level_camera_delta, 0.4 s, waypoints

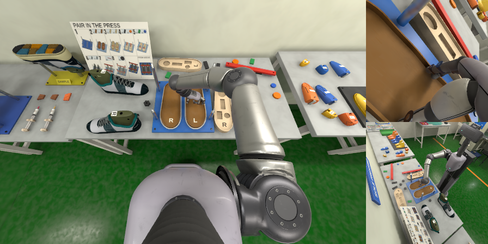R 66 613 402, 0 100 -2, 100 0 0, 78, tips 13 -1 106, 20 89 104, 5 90 105, -9 33 55. Base. Head 0 66. Camera 1443, 0 91 41, 100 0 0

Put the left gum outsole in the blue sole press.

R500493500500500499499t499498498i500494501m500495500r500500500 B500500500 E500500
